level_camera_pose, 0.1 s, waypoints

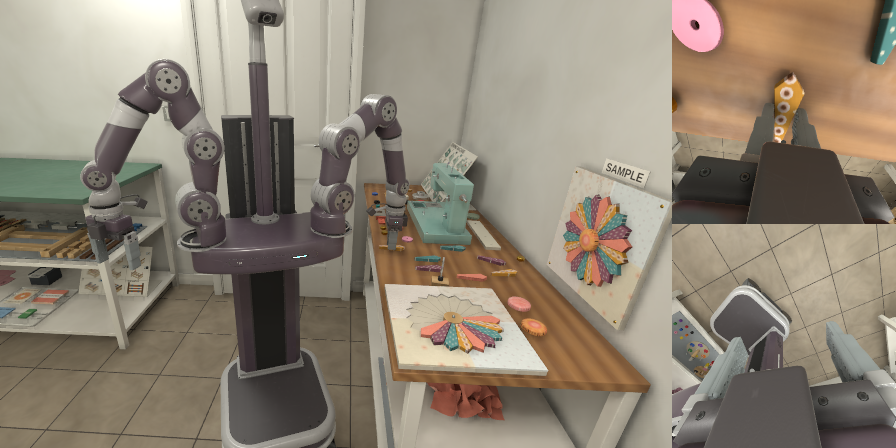R -546 448 799, 0 100 -1, -96 0 29, 94. L 221 553 1162, 0 100 0, -3 0 -100, 24. Base. Camera 576, 1 38 92, 100 -3 0
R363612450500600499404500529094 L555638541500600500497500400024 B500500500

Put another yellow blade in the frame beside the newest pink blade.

R363612449500600499404500529094 L555631538500600500497500400018
